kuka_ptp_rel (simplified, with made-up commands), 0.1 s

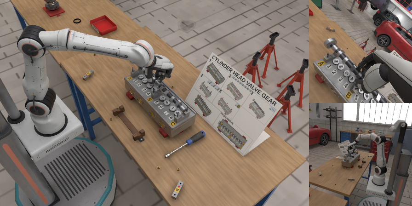R joints 43 6 96 12 71 -84, 535 -286 179, -5 1 -100, 98 18 -5, 24, tips 23 46 176, 35 95 178, 8 88 178, -14 61 80, -31 60 72. Torso joints 377. Base. Camera -123 -1041 1178, 43 49 -76, 75 -66 0

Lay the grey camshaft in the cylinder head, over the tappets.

PTP_REL {A1 0.01, A2 0.02, A3 0.20, A4 0.15, A5 -0.22, A6 -0.08}
GRIP(9.3)
